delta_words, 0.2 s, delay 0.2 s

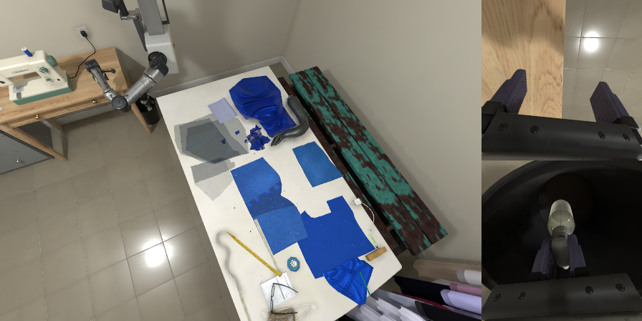R -885 1885 1438, -1 100 -1, -18 -1 -98, 20. L -949 1287 1158, 0 100 0, 27 0 -96, 94. Base. Camera 2129, 7 92 39, 100 -8 0

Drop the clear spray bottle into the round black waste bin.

R down 1 away 1 tipaway 0 close 20 L right 0 tipaway 0 B500500500
